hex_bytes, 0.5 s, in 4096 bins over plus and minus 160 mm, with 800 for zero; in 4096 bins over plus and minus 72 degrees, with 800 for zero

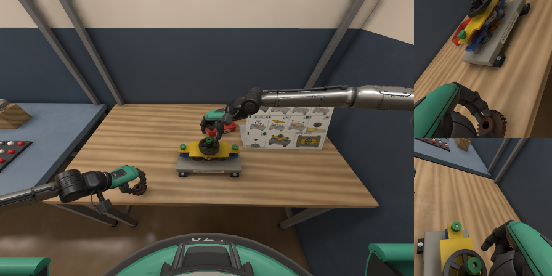R 12 406 374, -14 99 -8, -78 -6 62, 29, tips 15 16 124, 15 77 125, 6 43 74, -10 40 66, -22 39 59. L -277 542 220, 0 100 0, -59 0 -81, 20, tips 15 -28 124, 24 -63 125, 6 -63 126, -10 -43 56, -22 -41 51. Base. Head 0 47. Camera 605, 0 75 66, 100 0 0

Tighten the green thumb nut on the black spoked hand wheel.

80E80D7C487D7366BCB0D800800800800800800800800800800800800800800800800800800800800800F18800800800800800800800800800800800800800800800800800800800800
